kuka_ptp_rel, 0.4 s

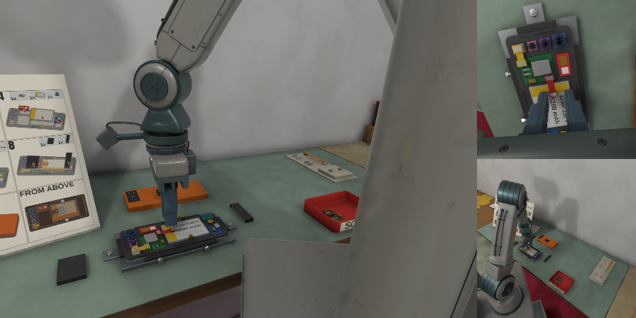R joints -38 29 27 125 -25 32 -30, 258 352 49, 0 -1 -100, 92 40 0, 19. Torso joints 482. Base. Camera -197 232 325, 94 1 -34, 3 -100 5

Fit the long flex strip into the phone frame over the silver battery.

PTP_REL {A1 7.67, A2 -3.32, A3 -7.43, A4 -0.54, A5 8.76, A6 1.22, A7 11.84}
GRIP(102.8)
